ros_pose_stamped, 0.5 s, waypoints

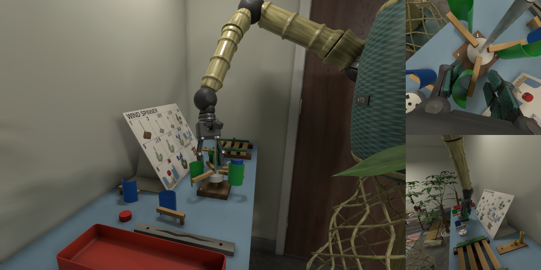R 646 -16 81, -13 29 -95, 92 38 -1, 58. Base. Camera 565 651 344, 16 -96 -23, -99 -16 0
pose: {position: {x: 0.6456, y: -0.0161, z: 0.0813}, orientation: {x: -0.548, y: -0.821, z: -0.085, w: 0.135}}
gripper: {position: 0.0581}
base: {forward: 0.0000, left: 0.0000, turn_left: 0.000}

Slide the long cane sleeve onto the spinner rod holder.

pose: {position: {x: 0.6453, y: -0.0161, z: 0.0810}, orientation: {x: -0.548, y: -0.821, z: -0.085, w: 0.135}}
